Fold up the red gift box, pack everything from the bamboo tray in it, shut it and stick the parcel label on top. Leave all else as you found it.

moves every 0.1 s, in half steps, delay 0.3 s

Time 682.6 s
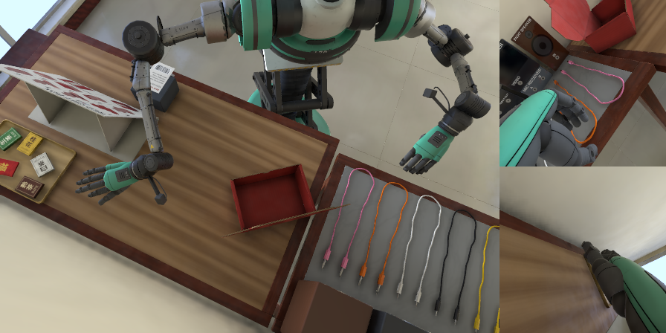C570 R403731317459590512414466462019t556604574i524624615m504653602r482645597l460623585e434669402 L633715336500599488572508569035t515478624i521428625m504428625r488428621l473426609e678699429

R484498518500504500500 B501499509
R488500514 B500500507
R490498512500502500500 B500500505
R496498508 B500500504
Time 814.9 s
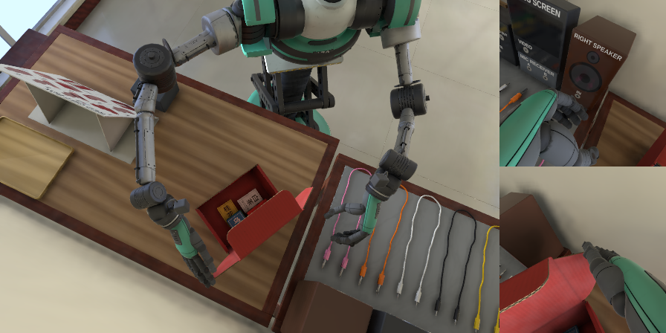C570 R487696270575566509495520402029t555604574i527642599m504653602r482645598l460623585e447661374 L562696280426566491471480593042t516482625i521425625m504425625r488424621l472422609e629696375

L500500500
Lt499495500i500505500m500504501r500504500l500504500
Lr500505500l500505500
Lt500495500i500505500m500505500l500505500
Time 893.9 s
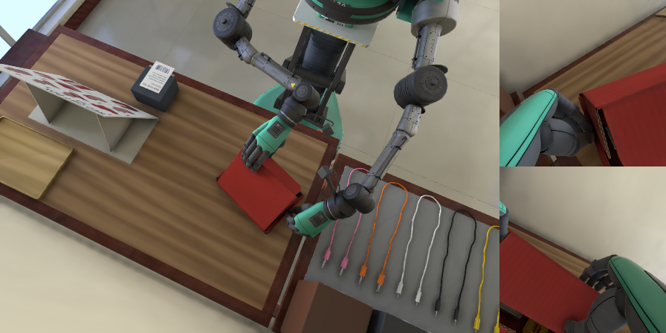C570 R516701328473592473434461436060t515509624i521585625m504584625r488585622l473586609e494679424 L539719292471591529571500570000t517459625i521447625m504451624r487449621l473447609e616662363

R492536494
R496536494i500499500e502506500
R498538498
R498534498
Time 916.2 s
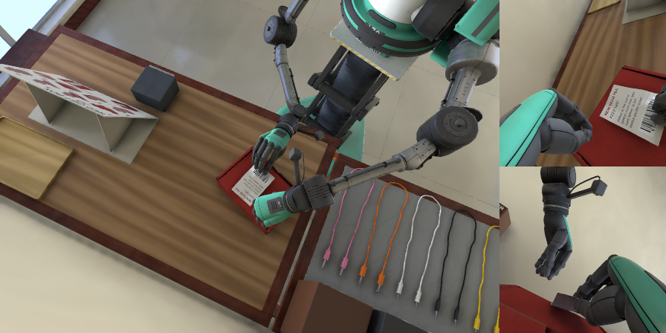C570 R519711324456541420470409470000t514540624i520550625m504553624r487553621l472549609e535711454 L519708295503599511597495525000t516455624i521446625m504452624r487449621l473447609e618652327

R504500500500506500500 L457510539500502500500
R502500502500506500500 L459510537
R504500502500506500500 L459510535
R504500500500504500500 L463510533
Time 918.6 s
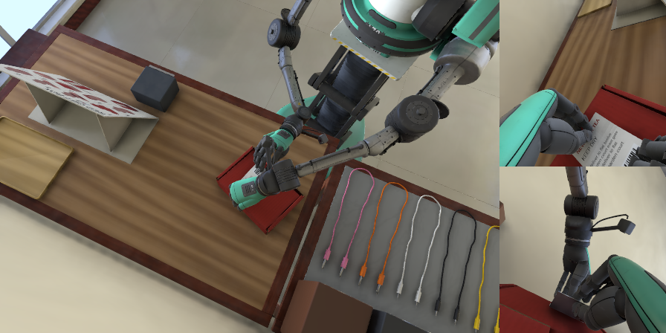C570 R519711324450541423468409472004t514535624i520552626m504556624r488556621l472553609e539712452 L503718308502599511597495524000t516456624i521447625m504452624r487449621l473447609e603658338

Rt502495500l500506500
hold
Rt502500500
Rt502502500
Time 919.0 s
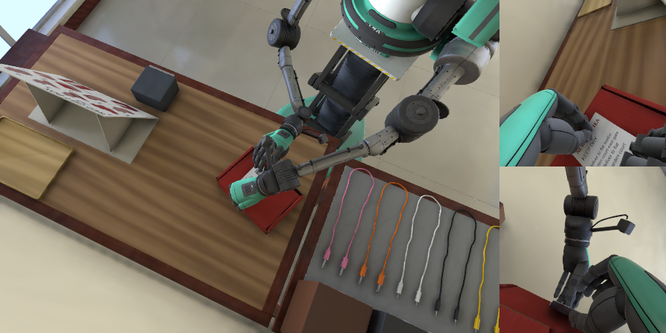C570 R519711324450541423468409472030t514521624i521566626m504566625r487566622l472567609e539712452 L503718308502599511597495524000t516456624i521447625m504452624r487449621l473447609e603658338

R500498500t501503500
Rt501503500
R514496516502502498500t501503500
R541494541504502498500t501503500
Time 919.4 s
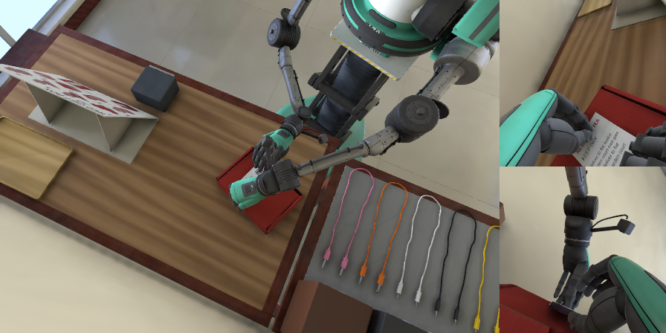C570 R519711324450541423468409472031t515521624i521567625m504566625r487567622l472569609e539712452 L503718308502599511597495524000t516456624i521447625m504452624r487449621l473447609e603658338

R558494561510504496500 L502510498
R558500567518508492500t501503499e525516551
R539510557526512489500t500502500
R527520547530514487500t499502500
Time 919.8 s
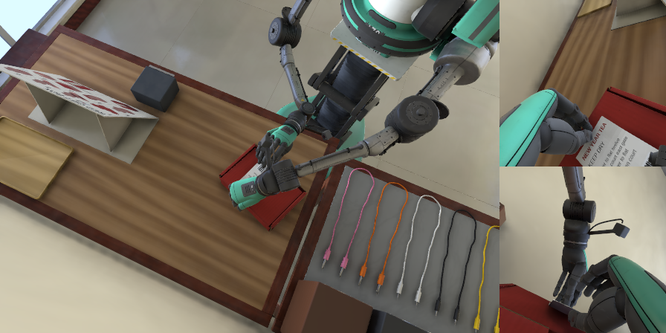C570 R524710329450542425467410471028t515524624i521567625m504566625r487567622l472569609e540714455 L503718308502599511597495524000t516456624i521447625m504452624r487449621l473447609e603658338

R517530540532514485500
R511538532530512487500
R502548516524510489500
R490556500516506494500
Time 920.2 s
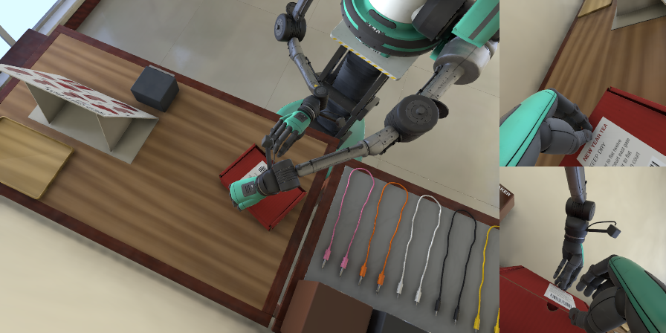C570 R532713341448558437458419460025t515526624i521567625m504566625r487567622l472569609e545716463 L503718308502599511597495524000t516456624i521447625m504452624r487449621l473447609e603658338

R480556485510504496500
R471546475
R473530477
R484516486
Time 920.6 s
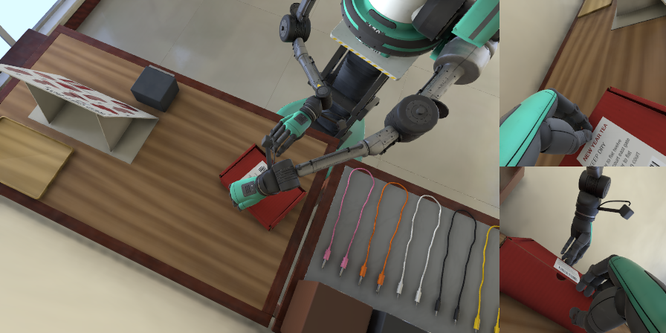C570 R532723344449570449450428451025t515527624i521567625m504566625r487567622l472569609e550718464 L503718308502599511597495524000t516456624i521447625m504452624r487449621l473447609e603658338

Rm500503501
Rm500504502
Rm500505502
Rm500506503 L502510502e502496498
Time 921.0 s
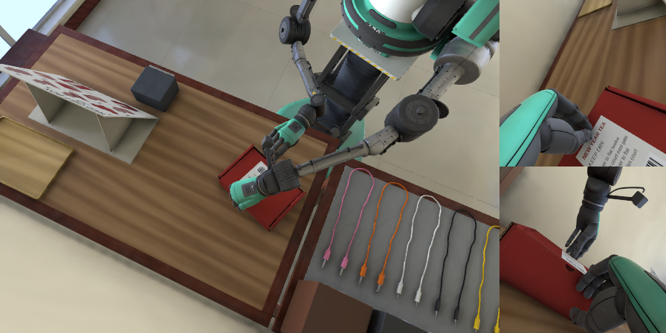C570 R528728340449570450450429451023t515527624i521567625m504563624r487567622l472569609e550717461 L503718308502599511597495525000t516455624i521446625m504452624r487449621l473447609e603658338

L506510508502498498500e514492490
Rm501507502 L514510516
L523510523502498498500
Rm501507502 L529512527500498498500
Rm500508502 L533512531
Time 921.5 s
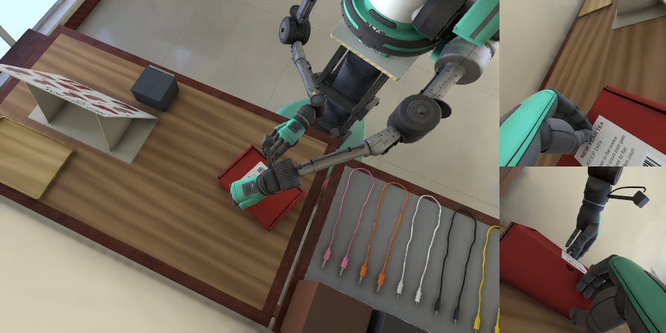C570 R528728340449570450450429451023t515527624i521567625m504564625r487567622l472569609e550717461 L504718308502599511597496525000t516455624i521446625m504452624r487449621l473447609e603657337

L535512533502500498500
Rm500508502 L537512535
L537512535
L537512537
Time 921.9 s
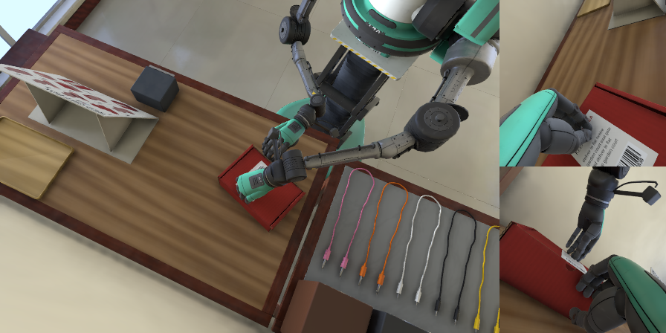C570 R528728341449570450450429451024t515527624i521567625m504565625r487567622l472569609e550717461 L508718313501599510596496527000t516455624i521446625m504452624r487449621l473447609e611655331

Rm500507502 L537512537e536486483
L537510535e534484485
L535510533
Rm500507501 L525510521
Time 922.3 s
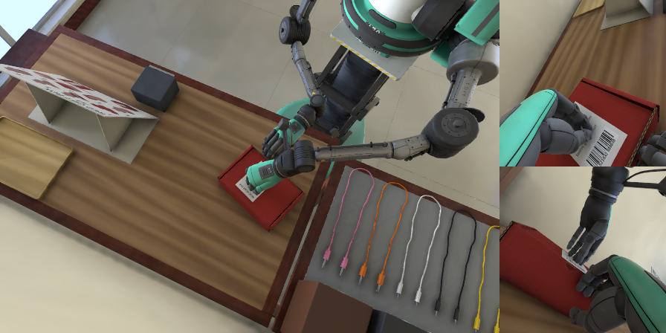C570 R528729340449570451450429451024t515527624i521567625m504566625r487567622l472569609e550717461 L516719321501599511596496527000t516455624i521446625m504452624r487449621l473447609e620653327

hold
hold
L504508502
Rm500505501
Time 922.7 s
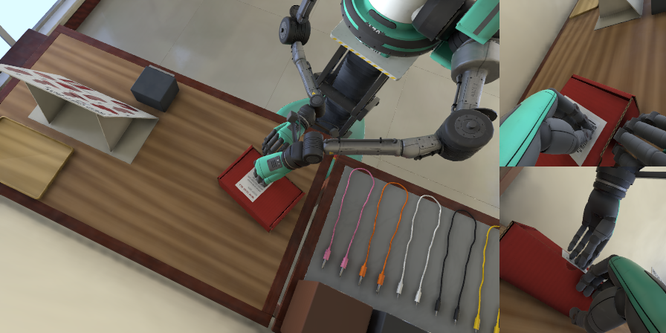C570 R528729340449571451450429451025t515527624i521567625m504567626r487567622l472569609e550717461 L521719326501599511596496527000t516455624i521446625m504452624r487449621l473447609e625650324

hold
R498488514502498498500t500494500i500506500m500512500r500507500l500506500 L514490494500498500500t500494498i500503499m500497501r500496501l499497501
R499468544504494496500t500488500i500511500m500519499r500512500l500512500e479494545 L534458483498496502500t499514502i500486502m500486503r500485503l497485503
R490450568508492494500t500484500i500516500m500522498r500513500l501515500e464488567 L555432469494492504500t499536502i501472502m499468503r499467502l498469501
R472440575512490492500t500482500i500517500m500515499r500515500l501513500e452482567 L573428464492490506500t499542500i500468500m500466501r500466499l500470499
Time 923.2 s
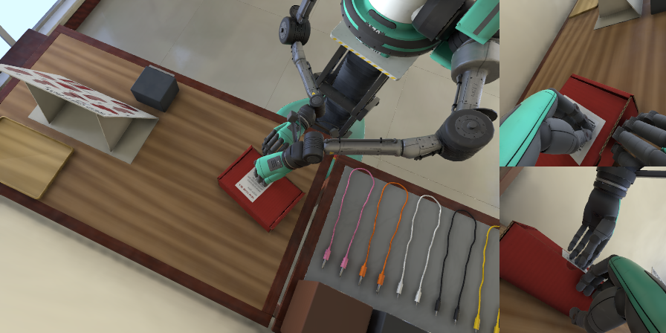C570 R528729340449571451449429451026t515527624i521567625m504568626r487567622l472569609e550717461 L521719326502599511596495527000t516455624i521446625m504452624r487449621l473447609e625650324

R452436567514490488500t500485500i500515500r500515500l501510499e441474558 L589442458490486508500i500475498r501476498l502476496
R438436560518488486500m500502501e429464548 L599456453488484510500i499487498m500484498r501488498l502489497
R429434556520488483500i500504500m500499501e421454542 L603462449488482510500t500505499r501495499l501493498
R425434556520488483500l500501500e417444540 L607464451488482510500m500495499
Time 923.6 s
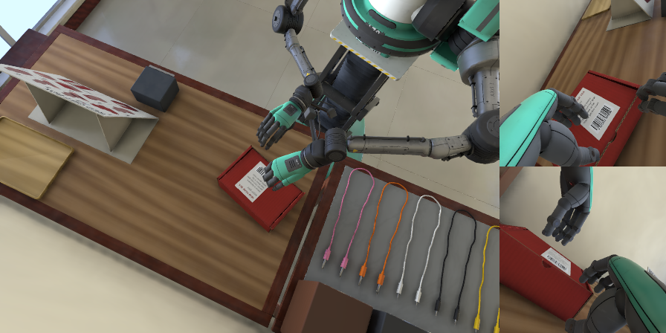C570 R524719353456576452449435444065t515508624i521586626m504592625r487584622l473587609e544715472 L532707320498600507595500532056t515489626i522417627m504419627r487416623l471416611e637645321

R425432556518488484500m500499500e419436538 L607462451488482510500
R427434556520488485500l500501500e423428540 L607462451488482510500
R445448543516490488500l500502500 L583472462490484508500
R471470523l500503499 L545484479
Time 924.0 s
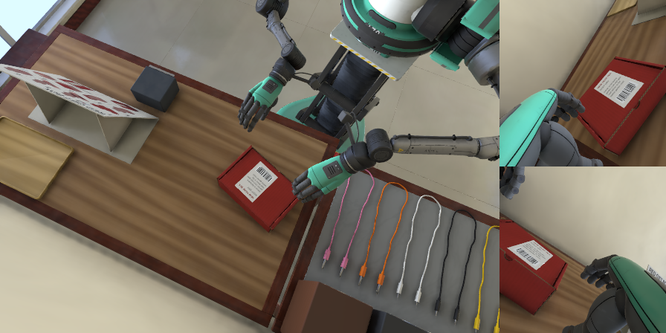C570 R513708363466584458448447433075t515502624i521592626m504592626r487592622l473591608e529707481 L550700311490600499590509542075t515498624i521409625m504408625r488408622l472407608e661642320

hold
hold
hold
hold
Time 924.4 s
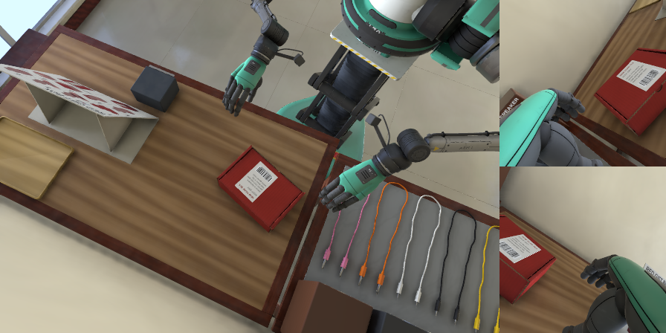C570 R502698372476590465449457425075t515501624i521592626m504592625r487592622l473592608e517696487 L566694304484598491585518550075t515498624i521409625m504408625r488408622l472406608e679643325

hold
R502500500
L502500498
hold
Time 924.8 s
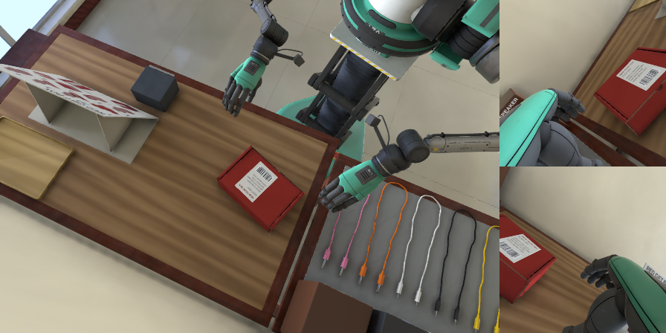C570 R502698372476591465449458425075t515501624i521592626m504592625r487592622l473593608e517696487 L566695304485598491585517550075t515498624i521409625m504408625r488408622l472406608e678643325

hold
hold
hold
hold
hold
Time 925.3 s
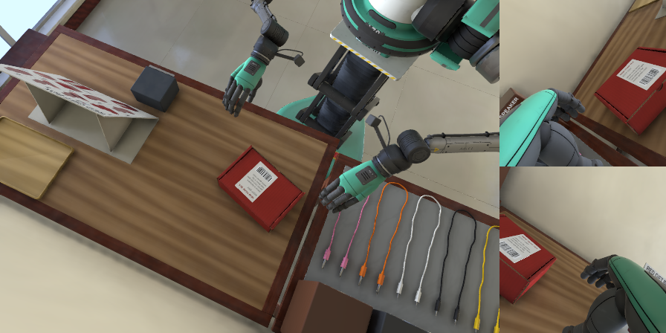C570 R502698372476591465449458425075t515501624i521592626m504592625r487592622l473593608e517696487 L566695303485598491585517550075t515498624i521409625m504408625r488408622l472406608e679643325

hold
hold
hold
hold
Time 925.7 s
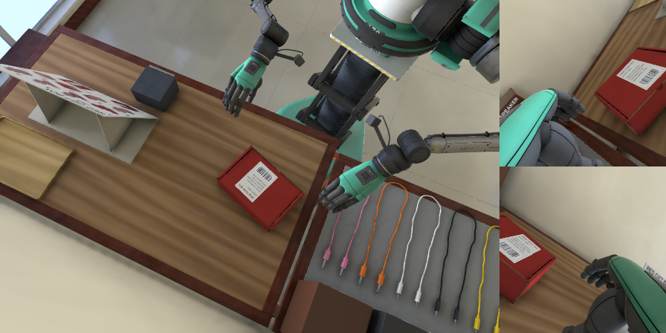C570 R502698372476591465449458425075t515501624i521592626m504592625r487592622l473593608e517696487 L566695303485598491585517550075t515498624i521409625m504408625r488408622l472406608e679643325

hold
hold
hold
hold
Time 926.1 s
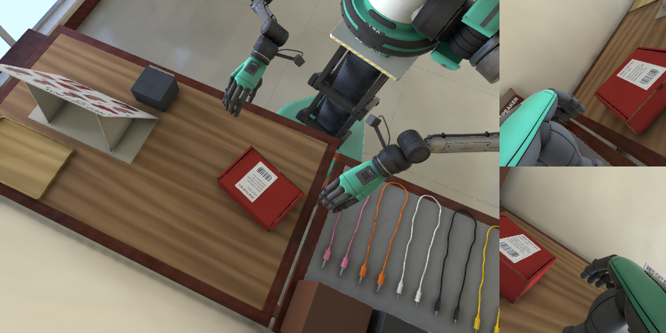C570 R502698372476591465449458425075t515501624i521592626m504592625r487592622l473593608e517696487 L566695303485598491585517550075t515498624i521409625m504408625r488408622l472406608e679643325

done
